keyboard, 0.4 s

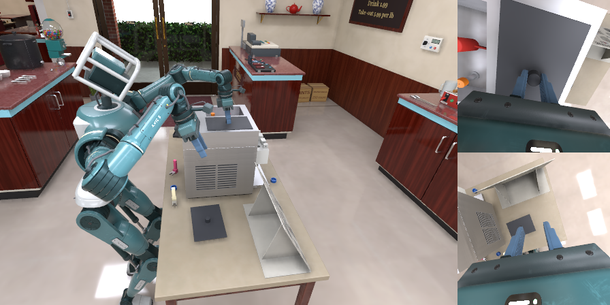R -70 446 747, 42 91 1, 5 -1 -100, 39. L 17 530 1181, 13 99 2, 15 0 -99, 25. Base. Camera 944, 2 52 86, 100 -3 0

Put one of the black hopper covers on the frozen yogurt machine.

L> r4 q1 z15
